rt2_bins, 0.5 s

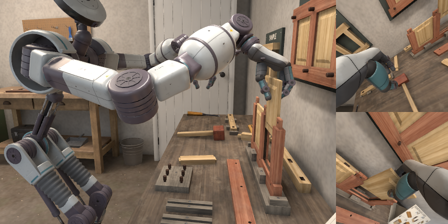R 902 -195 335, 2 -37 -93, 100 -2 3, 10, tips 21 41 153, 33 71 154, 9 73 155. L 650 297 307, 1 0 -100, -100 2 -1, 36, tips 21 -30 153, 34 -86 154, 9 -86 154. Base. Camera 709 -1045 466, -18 96 -22, 98 18 -2

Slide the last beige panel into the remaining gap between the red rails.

0 127 128 70 128 128 128 255 128 128 128 128 128 128 128 128 128 128 128 128 128 128 128 178 128 128 128 128 128 128 128 128 128 128 128 128
